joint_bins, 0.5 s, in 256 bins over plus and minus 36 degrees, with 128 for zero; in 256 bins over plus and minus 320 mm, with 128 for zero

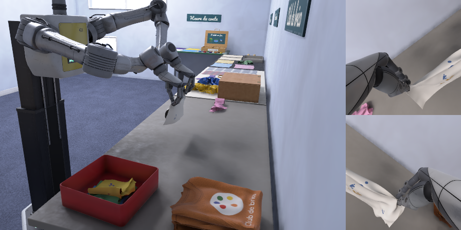R joints 74 35 -82 114 38 -85 99, 628 4 221, 1 0 -100, 100 -1 1, 0, tips 17 44 135, 27 56 136, 2 54 136, -12 51 131. L joints 100 64 -128 123 30 -46 113, 630 221 221, 1 0 -100, -100 1 -1, 0, tips 17 -42 135, 26 -53 135, 6 -53 135, -12 -51 131. Torso joints 786. Base. Camera 951 -1191 586, -25 91 -33, 96 28 3

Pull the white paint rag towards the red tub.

128 128 128 127 128 128 128 0 128 128 128 128 128 128 128 128 128 128 128 128 128 128 128 127 128 128 128 0 128 128 128 128 128 128 128 128 128 128 128 128 128 103 80 122
